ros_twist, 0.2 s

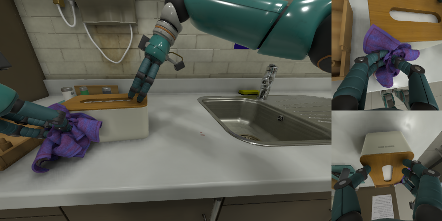R 524 29 990, -8 49 -87, -100 -5 7, 70, tips 0 -45 145, 12 43 147, -12 43 147. L 431 190 940, 59 -25 -77, -16 -97 20, 3, tips 0 14 145, 12 -5 147, -12 -8 146. Base. Head -7 24. Camera 198 -11 1072, 91 -11 -40, -12 -99 0

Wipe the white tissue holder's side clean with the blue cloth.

right_twist: {linear: {x: 0.000, y: 0.000, z: 0.000}, angular: {x: 0.00, y: 0.00, z: 0.00}}
right_gripper: {position: 0.071}
right_thumb: {thumb_x: 0.000, thumb_y: 0.000, thumb_z: 0.000}
right_index: {index_x: 0.000, index_y: 0.000, index_z: 0.000}
right_middle: {middle_x: 0.000, middle_y: 0.000, middle_z: 0.000}
left_twist: {linear: {x: 0.006, y: -0.123, z: -0.014}, angular: {x: 0.00, y: 0.00, z: 0.00}}
left_gripper: {position: 0.000}
left_thumb: {thumb_x: 0.000, thumb_y: 0.000, thumb_z: 0.000}
left_index: {index_x: 0.000, index_y: 0.000, index_z: 0.000}
left_middle: {middle_x: 0.000, middle_y: 0.000, middle_z: 0.000}
cmd_vel: {linear: {x: 0.000, y: 0.000}, angular: {z: 0.00}}
head: {pan: 0.00, tilt: 0.00}
